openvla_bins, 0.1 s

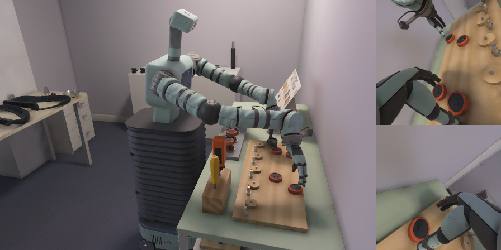R 390 183 979, 5 92 39, -3 40 -92, 74, tips 13 -4 105, 20 83 106, 5 83 106. L 406 66 1245, 5 92 40, -47 -33 82, 74, tips 13 5 104, 20 -82 106, 5 -82 105. Base. Camera 661, -5 -92 -40

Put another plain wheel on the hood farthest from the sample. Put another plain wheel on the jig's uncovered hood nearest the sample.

128 131 129 128 128 128 226 128 130 128 128 126 128 128 126 128 128 131 130 128 128 128 219 128 125 128 128 131 128 128 131 128 128 128 128
